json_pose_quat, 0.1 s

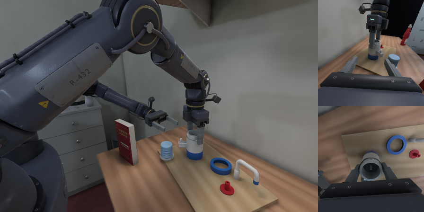R 616 -175 98, 0 0 -100, -35 -94 0, 64. L 618 -23 96, 10 -98 -16, -100 -10 0, 82. Base. Camera 195 -509 387, 58 77 -29, 79 -61 -5
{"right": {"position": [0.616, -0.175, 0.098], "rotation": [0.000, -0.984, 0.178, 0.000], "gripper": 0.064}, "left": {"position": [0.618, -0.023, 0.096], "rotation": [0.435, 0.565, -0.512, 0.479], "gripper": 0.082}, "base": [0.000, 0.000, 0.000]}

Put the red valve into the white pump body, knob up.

{"right": {"position": [0.616, -0.175, 0.100], "rotation": [0.000, -0.961, 0.275, 0.000], "gripper": 0.060}}
